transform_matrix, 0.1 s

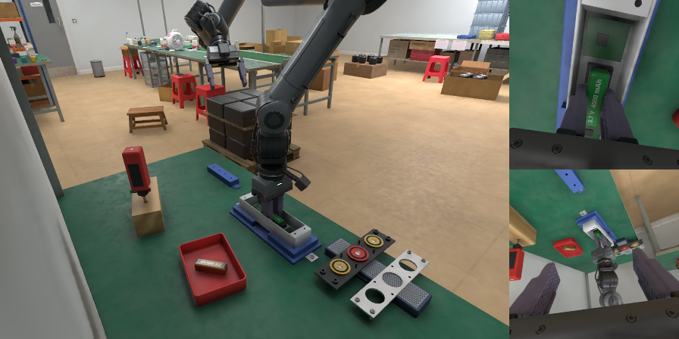R 304 54 313, 11 64 -76, -98 18 0, 94. L 355 411 42, 0 0 -100, 98 17 0, 21. Base. Camera 685 951 515, -41 -78 -47, -88 47 -2
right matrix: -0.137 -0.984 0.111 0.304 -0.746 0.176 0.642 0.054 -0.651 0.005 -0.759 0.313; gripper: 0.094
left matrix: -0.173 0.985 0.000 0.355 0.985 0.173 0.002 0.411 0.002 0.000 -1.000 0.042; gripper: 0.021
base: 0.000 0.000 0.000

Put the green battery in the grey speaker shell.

right matrix: -0.137 -0.984 0.111 0.304 -0.746 0.176 0.642 0.054 -0.651 0.005 -0.759 0.312
left matrix: -0.173 0.985 0.000 0.356 0.985 0.173 0.002 0.411 0.002 0.000 -1.000 0.036; gripper: 0.000
